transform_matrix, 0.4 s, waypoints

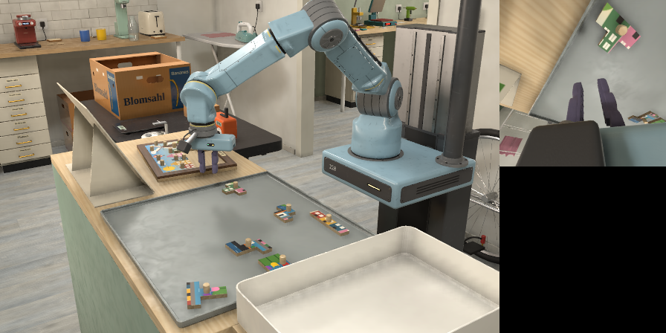R 625 -16 946, 0 -1 -100, -74 67 -1, 21. Base. Camera 1134 1109 1417, -46 -81 -36, -86 50 -2
matrix: -0.672 -0.740 0.003 0.625 -0.740 0.672 -0.009 -0.016 0.005 -0.008 -1.000 0.946; gripper: 0.021
base: 0.000 0.000 0.000

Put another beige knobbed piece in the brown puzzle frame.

matrix: -0.474 -0.880 -0.002 0.649 -0.880 0.474 -0.008 0.125 0.008 -0.002 -1.000 0.945
